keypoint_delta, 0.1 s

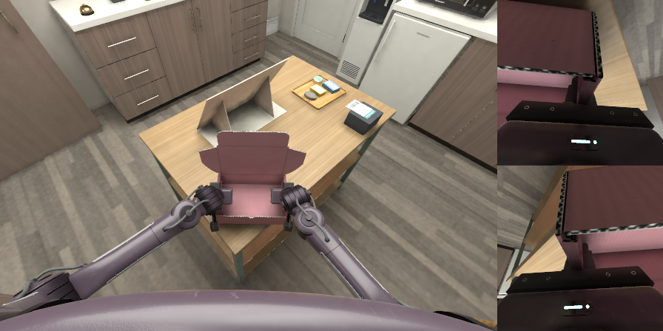R 132 721 385, 1 85 53, -100 0 2, 9. L -103 721 385, 1 84 54, -100 0 1, 9. Base. Camera 1563, 0 81 58, 100 0 0

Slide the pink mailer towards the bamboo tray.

R503501502491501499509501498 L504501502506499499489499500 B520470512
